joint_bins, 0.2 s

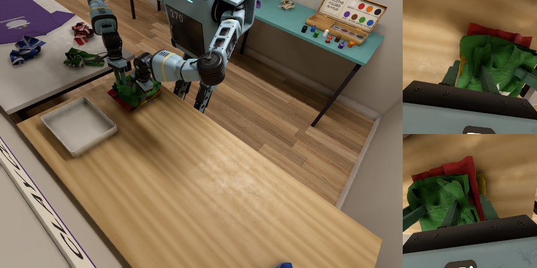R joints 102 29 -112 100 -100 53 -107, 463 -84 85, 10 21 -97, 4 -98 -21, 44. L joints 91 30 -98 101 72 -64 74, 456 68 86, 10 -21 -97, -2 -98 21, 44. Torso joints 483. Base. Camera 892 818 844, -50 -38 -78, -69 72 10

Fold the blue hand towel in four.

129 132 128 131 129 129 126 102 129 132 129 131 129 127 127 102 128 128 128 128
